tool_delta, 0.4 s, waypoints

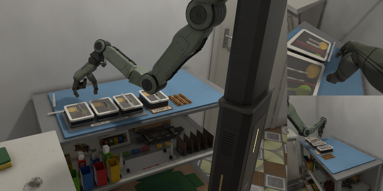R -301 681 1384, 8 100 1, -97 8 -23, 51, tips 20 7 149, 19 102 149, 8 52 89, -13 49 79. Base. Camera 1599, 0 45 89, 100 -1 0

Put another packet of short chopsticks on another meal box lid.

R505533494497505535476t502516481i503483482m500500500r499500500
